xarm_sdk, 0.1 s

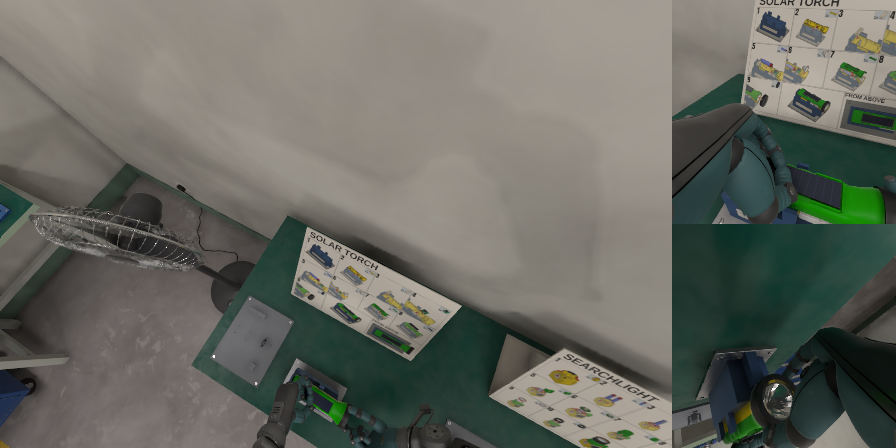R 31 -44 886, 40 92 -1, -66 28 -70, 37, tips 14 11 124, 16 82 126, 6 45 63, -10 43 56. L 81 55 899, 12 -53 -84, -97 -22 0, 0, tips 19 -40 103, 20 -53 105, 6 -44 65, -10 -42 58. Base. Head 6 69. Camera 216 6 1789, 36 4 -93, 10 -99 0
right.set_servo_cartesian([30.9, -43.5, 886.2, -90.7, 45.5, -23.9])
right.set_gripper_position(329)
right.move_thumb(13.7, 11.5, 124.2)
right.move_index(16.3, 82.5, 125.7)
right.move_middle(6.3, 44.8, 62.9)
right.move_ring(-9.9, 42.7, 55.5)
left.set_servo_cartesian([80.6, 54.8, 898.8, 180.0, -33.1, -77.0])
left.set_gripper_position(0)
left.move_thumb(19.2, -39.6, 103.4)
left.move_index(19.6, -52.9, 104.5)
left.move_middle(6.3, -44.4, 64.7)
left.move_ring(-10.0, -42.1, 57.6)
base.move(0.0, 0.0, 0.0)
head.move(5.8, 68.8)

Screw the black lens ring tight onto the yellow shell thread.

right.set_servo_cartesian([28.7, -43.6, 887.1, -90.6, 56.7, -23.6])
right.set_gripper_position(192)
right.move_thumb(15.8, 23.5, 123.2)
right.move_index(15.9, 71.0, 124.7)
right.move_middle(6.3, 44.9, 62.9)
right.move_ring(-9.9, 42.3, 56.1)
left.set_servo_cartesian([79.7, 56.3, 894.2, 179.9, -33.0, -76.9])
left.move_thumb(17.9, -39.6, 104.3)
left.move_index(19.2, -53.7, 106.0)
left.move_middle(6.3, -44.6, 64.8)
left.move_ring(-9.9, -41.7, 57.8)
base.move(0.0, 0.1, 0.0)
head.move(5.7, 68.8)
